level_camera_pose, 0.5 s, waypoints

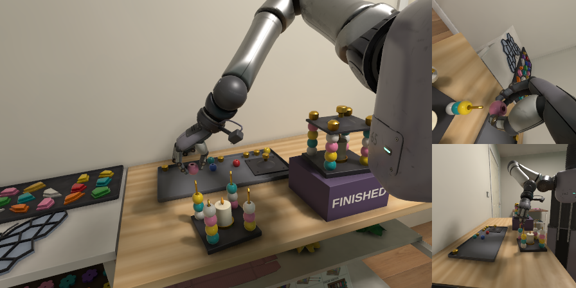R -78 262 539, -2 97 25, -100 0 -9, 21, tips 11 23 104, 20 55 105, 5 56 105, -8 36 47. Base. Camera 1239, -3 36 93, 100 9 0
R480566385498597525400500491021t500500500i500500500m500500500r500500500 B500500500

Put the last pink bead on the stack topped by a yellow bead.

R481567383498597524400500491006t502513496i499493498m500494498
